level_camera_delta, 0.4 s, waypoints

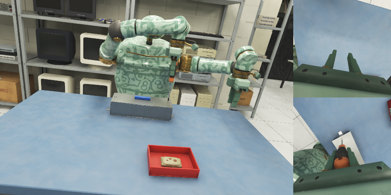R 153 231 956, 1 100 0, -25 0 -97, 31. L 429 314 854, 0 100 1, -1 1 -100, 36. Base. Camera 463, 4 36 93, 99 -12 0

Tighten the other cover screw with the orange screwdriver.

R499500497499398500469 L500500500 B500500500
